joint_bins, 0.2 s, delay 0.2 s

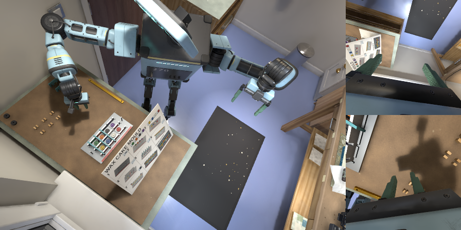R joints 58 100 -52 123 -91 74 13, 320 -481 936, 0 1 -100, 22 -98 -1, 36. L joints 126 62 -54 108 -72 116 -156, 402 325 1279, 29 -17 -94, 51 86 0, 110. Torso joints 454. Base. Camera 783 -131 1974, -40 16 -90, -1 98 18

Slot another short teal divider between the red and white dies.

128 149 110 123 140 109 128 84 128 128 128 128 128 128 128 255 128 128 128 128
